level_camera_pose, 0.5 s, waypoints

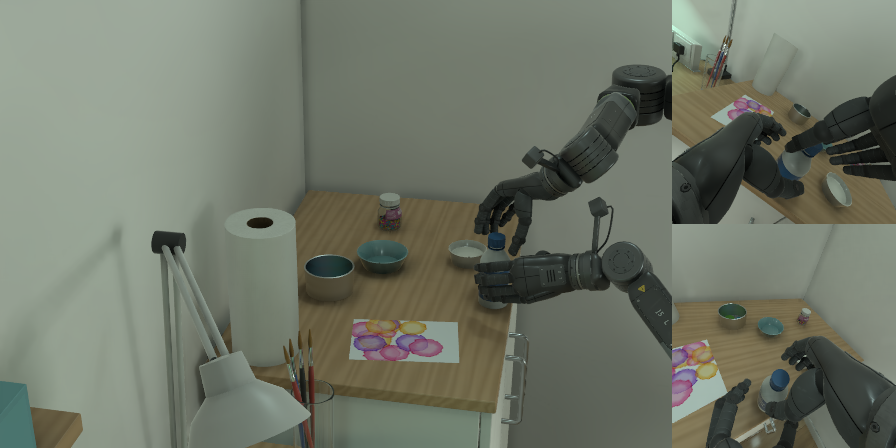R 268 844 1687, -33 93 -16, -52 -4 85, 70, tips 15 5 124, 21 90 126, 4 91 125, -13 87 122, -28 92 108. L 274 885 1660, -43 38 82, 89 3 46, 75, tips 15 -1 124, 21 -91 126, 4 -91 126, -13 -91 122, -28 -92 108. Camera 972, -1 44 90, 100 1 0
R567711672467593484448496585070t500500500i500500500m500500500r500500500l500500500 L568721665457538582589503546075t500500500i500500500m500500500r500500500l500500500

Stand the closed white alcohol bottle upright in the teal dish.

R568711672442578477461498592081t500494500i499505500m500504500r500508499l500504498 L578710647457538582589503545074t500498500m500499500r500499500l500501501
